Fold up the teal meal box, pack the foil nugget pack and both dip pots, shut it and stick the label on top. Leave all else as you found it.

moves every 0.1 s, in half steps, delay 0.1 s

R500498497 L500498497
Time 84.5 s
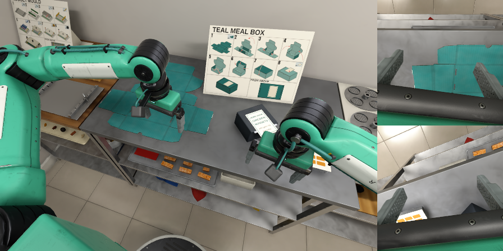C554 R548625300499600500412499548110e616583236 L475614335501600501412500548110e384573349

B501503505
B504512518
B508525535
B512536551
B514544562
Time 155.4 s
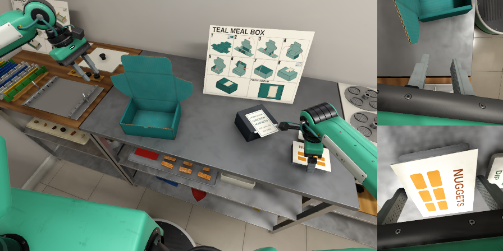C554 R603662328529595490532500595108e600592242 L406608387525597496451509414034e316577339

hold
hold
R496496499500500500497
hold
R499498499500500500497
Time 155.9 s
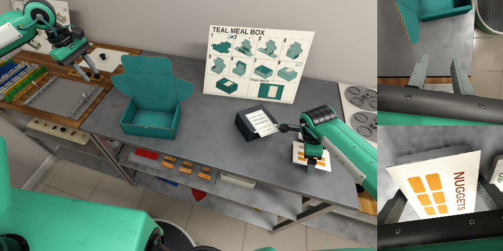C554 R604663327529595490532500595105e600593242 L406608387526597496450509414034e316577339

hold
R499498499501500499497
hold
R497498497500500500497
hold
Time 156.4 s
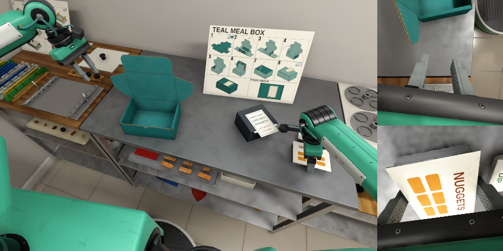C554 R604664328529595490532500595097e600593242 L406608387526597496451509414034e316577339

R499498499500500500497
hold
R499496499500500500497
hold
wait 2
R499450499
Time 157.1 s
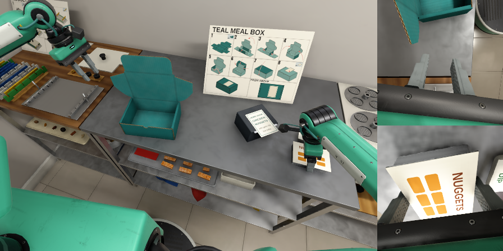C554 R604664327529595490532500595093e600593242 L406608387526597496451509414034e316577339

R497404500500498500497
R492382500500494500500
R483388500500488500500
R452408512500478500500
R421432523499470499500 L499500499
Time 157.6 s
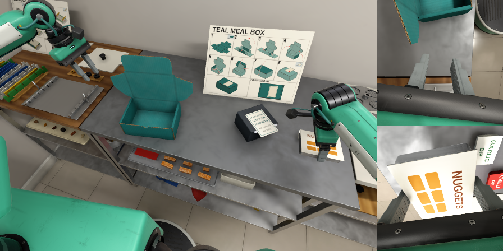C554 R600639328529595493523500597092e600590240 L406608387526597496451509414034e316577339

R398454532499468499500e497482545
R391468533500468500500e496482552
R388480531500466500500e493482558
R387490529500464500500e491486564
R388494531500462500500e491488564
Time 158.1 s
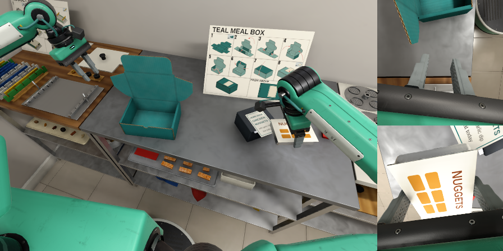C554 R572631337531595502493500600092e598586253 L406608387525597496450509414034e316577339

R387496529500462500500e488486567
R387498529501460501500
R387498529501460501500
R386498531500460500500
R386498531500462500500
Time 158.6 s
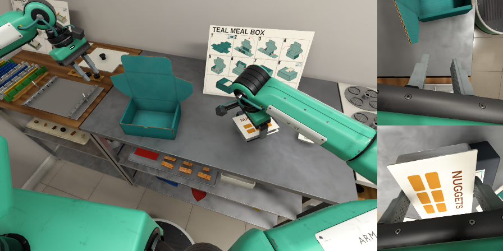C554 R543631345528595513458500591092e594583272 L406608387526597496451509414034e316577339

R386498531499462501500e461482588
R387498529499460501500
R387498529501460501500
R387498529501462501500
R387498532500462500500
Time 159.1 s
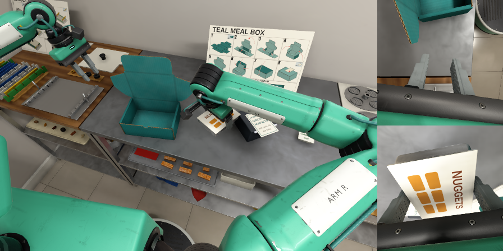C554 R513631353522595522429500570092e582579294 L405608387526597496451509414034e316577339

R387500532500460500500
R387500535501462501500e433494577
R389500533501466501500e428492573
R390502535501470501500e421498571
R391508536500470500500e420504567
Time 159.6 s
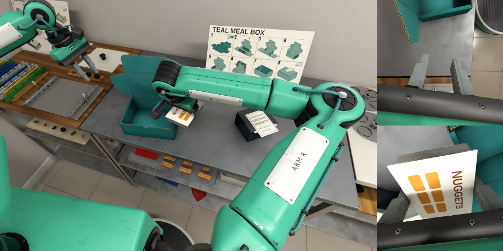C554 R484632362514595527410500544092e563578315 L405608387526597496451509414034e316577339

R393512538500470500500e416506563
R393516538501472501500
R393516538501472501500
R401516535501474501500
R437508522501482501500
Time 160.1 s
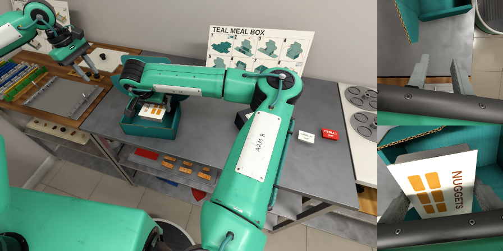C554 R458636371507595530402500522092e545579327 L405608387526597495451509414034e316577339

R479502507
L504496496
hold
hold
hold
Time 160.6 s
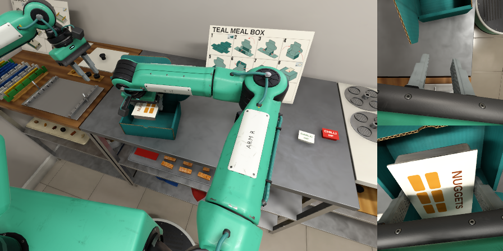C554 R453637373505595530401500517092e539581330 L405608387526597496450509414034e316577339

hold
R504498499
R506498497
hold
hold
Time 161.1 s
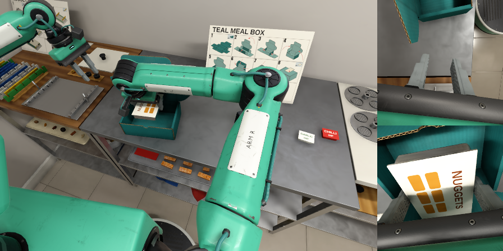C554 R453638373505595530401500517092e539581330 L405608387526597496451509414034e316577339

hold
R501524499
R501554499
R503574497
R503574497
R501570496
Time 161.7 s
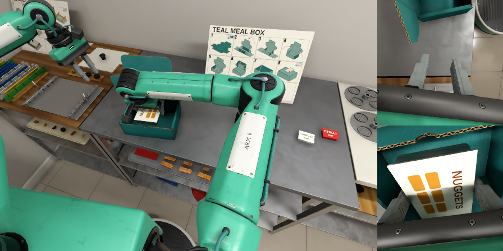C554 R453649373505595530401500517092e539588331 L405608387526597495451509414034e316577339

R500558497
R501542496
R500524497
R501510496
hold
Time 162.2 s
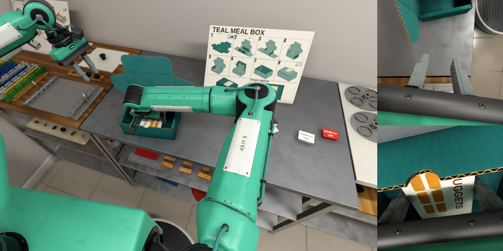C554 R453661373505595530401500517092e538594331 L405608387526597496451509414034e316577339

R503498497
hold
R501498499500500500516
hold
hold
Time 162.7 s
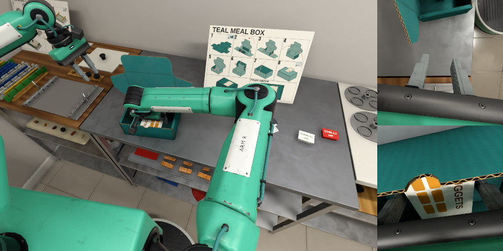C554 R453662373505595530401500517108e538594331 L405608387526597496451509414034e316577339

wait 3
R501492496
R496458484
R490418470
R490396465
R503396466500502500500
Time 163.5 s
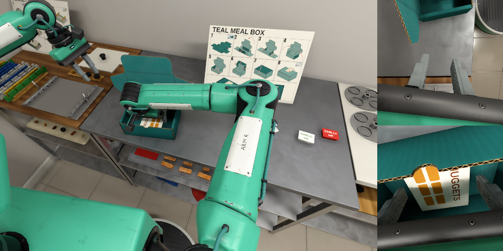C554 R451651369505595531401500517108e539586331 L405608387526597495450509414034e316577339

R538416470500516500500
R573440474500530500500
R600464478500532500500
R609476478500528500500
R613486479500526500500
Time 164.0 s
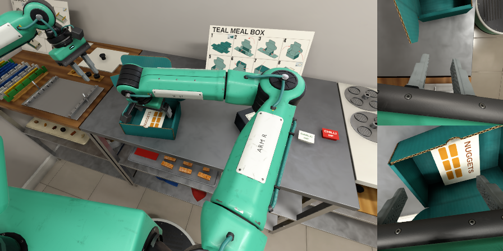C554 R464635363510595530405500532108e549579325 L405608387526597495450509414034e316577339

R610488479499524499500
R613492482499526499500e576498437
R612494484500528500500e570496434
R613496485500534500500
R612496486499540499500
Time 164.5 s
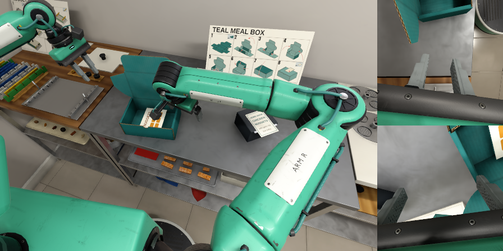C554 R496632359517595526417499556108e573578305 L405608387526597496451509414034e316577339

R613498488499544499500
R610496491500544500500
R613496491501544499500
R612498492501544499500
R612498492499544499500e532502445
